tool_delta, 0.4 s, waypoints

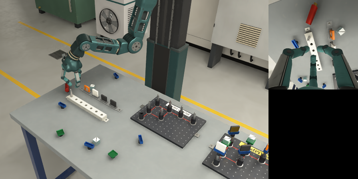R -293 805 1155, 1 100 0, 99 -1 10, 25, tips 0 -21 152, 19 11 152, -18 10 152. Base. Camera 1768, 1 59 81, 100 -2 0

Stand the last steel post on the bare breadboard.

R510473532501500501500t500500500i500500500m500500500 B500500500
